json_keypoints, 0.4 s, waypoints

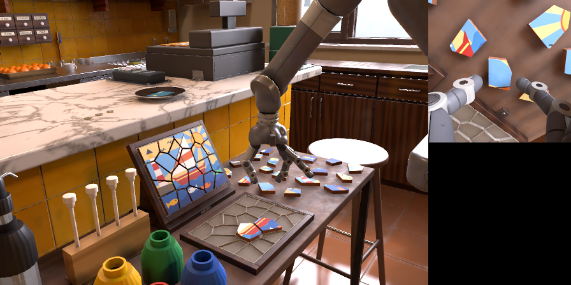R 537 161 47, 0 0 -100, -70 -72 0, 52, tips 0 -39 176, 30 125 157, 0 36 178, -30 124 157. Base. Camera -15 1039 517, 62 -71 -33, -76 -65 -3
{"arm": {"points": [536.8, 161.0, 166.6, 562.0, 186.8, 46.6, 512.0, 135.3, 46.5], "thumb": [0.0, -38.9, 175.7], "index": [30.3, 124.9, 156.5], "middle": [0.0, 36.2, 177.6], "ring": [-30.3, 124.1, 157.1]}, "base": [0.0, 0.0, 0.000]}

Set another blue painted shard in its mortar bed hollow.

{"arm": {"points": [537.4, 161.0, 148.9, 562.6, 186.9, 29.0, 512.3, 135.2, 28.9], "thumb": [0.0, -39.1, 175.7], "index": [30.3, 124.6, 156.4], "middle": [0.0, 36.5, 177.7], "ring": [-30.3, 124.3, 156.8]}}
